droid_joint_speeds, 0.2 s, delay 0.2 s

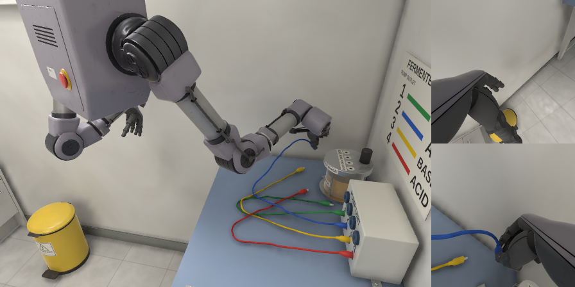R joints 24 11 77 31 -54 -38, 652 -306 141, 28 -2 -96, 85 47 23, 7, tips 14 33 124, 21 57 126, 5 53 125, -12 42 56, -28 40 52. L joints -24 -3 136 -19 -105 16, 211 307 154, -47 -2 -88, -78 -47 42, 96, tips 15 12 123, 26 -105 124, 5 -106 125, -16 -106 122, -40 -102 103. Torso joints 573. Base. Camera -289 -712 713, 61 62 -50, 70 -72 -4

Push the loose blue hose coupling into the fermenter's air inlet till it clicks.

[0.03, 0.02, 0.17, -0.47, -0.30, 1.25, 1.00, 0.000, 0.000, 0.000, 0.000, 0.000, 0.000, 0.000, 0.000, 0.000, 0.000, 0.000, 0.000, 0.000, 0.000, 0.000, 0.00, 0.01, 0.00, 0.01, 0.00, 0.01, 0.00, 0.000, 0.000, 0.000, 0.000, 0.000, 0.000, 0.000, 0.000, 0.000, 0.000, 0.000, 0.000, 0.000, 0.000, 0.000, 0.000, 0.000, 0.000, 0.00]
